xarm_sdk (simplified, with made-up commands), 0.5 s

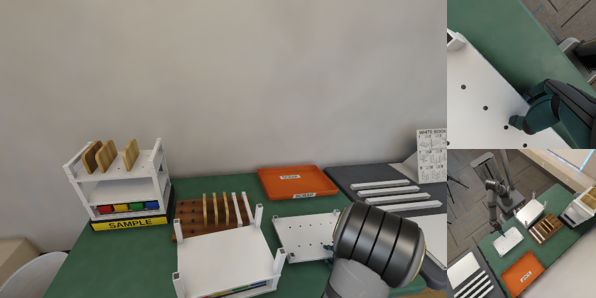R 362 -275 768, 83 -1 -55, -55 1 -83, 10, tips 13 27 104, 19 51 104, 4 50 105. Base. Camera 28 147 1439, 85 -10 -52, -12 -99 0
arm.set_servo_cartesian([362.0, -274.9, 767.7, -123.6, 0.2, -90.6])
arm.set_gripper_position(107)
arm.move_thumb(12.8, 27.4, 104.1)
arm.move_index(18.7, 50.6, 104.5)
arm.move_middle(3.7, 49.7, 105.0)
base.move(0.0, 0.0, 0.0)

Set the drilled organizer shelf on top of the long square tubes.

arm.set_servo_cartesian([361.8, -275.7, 776.1, -109.9, 0.0, -89.9])
arm.set_gripper_position(0)
arm.move_thumb(15.7, 54.0, 92.4)
arm.move_index(16.6, 35.1, 98.0)
arm.move_middle(3.7, 40.8, 100.0)
